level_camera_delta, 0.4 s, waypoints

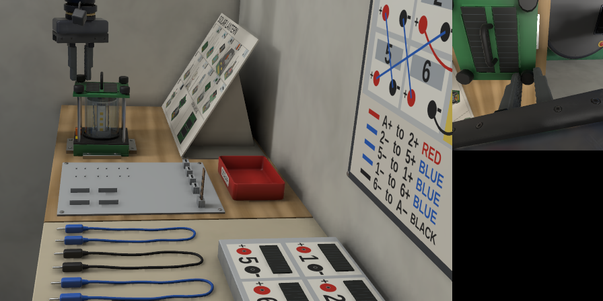R -298 328 1455, 0 100 0, -89 0 -45, 21. Base. Camera 1283, 2 31 95, 100 -7 0

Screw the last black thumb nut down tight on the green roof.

R500500500501608500494 B500500500
